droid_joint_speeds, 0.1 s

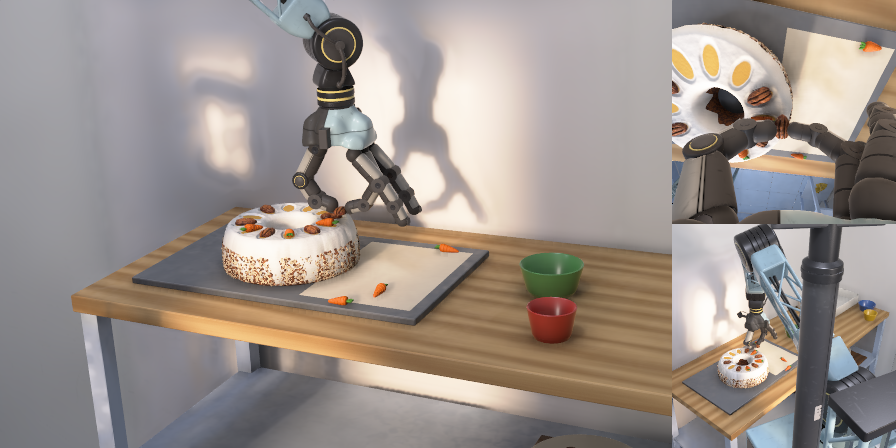R joints -10 52 -25 89 28 46 35, 802 -89 111, 0 0 -100, 48 -88 0, 12, tips 0 -21 158, 30 111 167, 0 14 160, -30 112 167. Torso joints 606. Base. Camera -303 -1434 669, 60 74 -32, 76 -64 -6

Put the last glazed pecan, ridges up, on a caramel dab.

[-0.35, 0.03, -0.10, -0.08, 0.07, 0.09, 0.20, 1.00, 0.000, 0.000, 0.000, 0.000, 0.000, 0.000, 0.000, 0.000, 0.000, 0.000, 0.000, 0.000, 0.003, 0.000, 0.000, 0.00]
